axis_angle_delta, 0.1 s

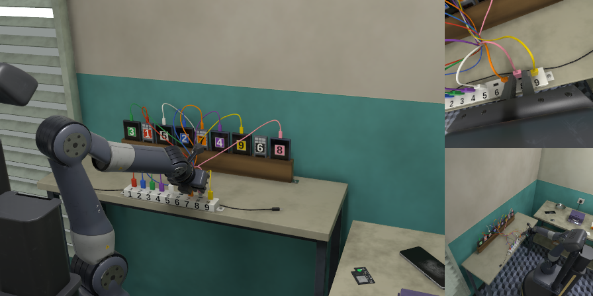R 451 -113 913, 71 -2 -71, -3 -100 0, 15. Base. Camera -868 -686 1639, 87 32 -38, 34 -94 -2

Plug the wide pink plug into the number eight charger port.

position: 0.0 0.0 -0.2; gripper: 0.0
